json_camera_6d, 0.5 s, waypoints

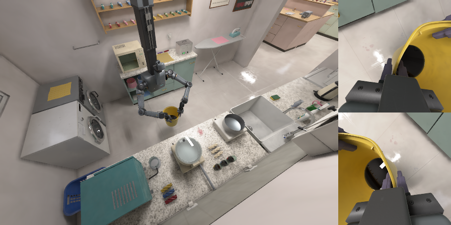R 29 134 1747, 43 47 77, -13 87 -47, 17. L 161 55 1796, -15 82 55, -98 -21 5, 17. Base. Camera 2045, -3 -56 -83
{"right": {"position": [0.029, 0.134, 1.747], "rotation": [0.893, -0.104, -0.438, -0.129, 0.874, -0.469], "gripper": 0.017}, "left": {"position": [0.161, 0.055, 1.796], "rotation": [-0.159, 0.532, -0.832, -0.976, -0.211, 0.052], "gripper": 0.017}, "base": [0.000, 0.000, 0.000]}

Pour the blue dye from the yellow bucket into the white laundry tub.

{"right": {"position": [0.029, 0.106, 1.705], "rotation": [0.891, -0.086, -0.447, -0.133, 0.890, -0.436], "gripper": 0.000}, "left": {"position": [0.159, 0.028, 1.754], "rotation": [-0.136, 0.531, -0.836, -0.975, -0.220, 0.018], "gripper": 0.000}, "base": [0.000, 0.000, 0.000]}
